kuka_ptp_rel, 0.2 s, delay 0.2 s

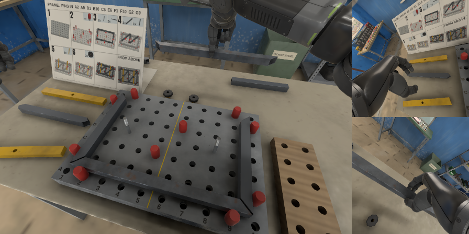R joints 114 18 -96 61 72 -77 60, 692 -123 164, 0 1 -100, 97 -26 0, 19, tips 15 32 124, 23 66 125, 5 65 125, -10 43 56, -22 42 51. L joints 148 73 -110 110 83 -88 50, 463 390 232, 0 0 -100, -96 -29 0, 40, tips 15 -19 125, 24 -74 125, 6 -74 126, -10 -40 66, -22 -39 59. Torso joints 206. Base. Head 0 41. Camera 143 1 439, 67 0 -75, 0 -100 0

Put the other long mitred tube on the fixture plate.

R: PTP_REL {A1 4.46, A2 -1.29, A3 1.68, A4 0.14, A5 2.07, A6 -4.72, A7 0.11}
R: GRIP(4.4)
L: PTP_REL {A1 0.45, A2 -0.18, A3 0.30, A4 -0.28, A5 0.30, A6 -0.43, A7 -0.19}
L: GRIP(39.8)
SET_torso({t1 -3.3})
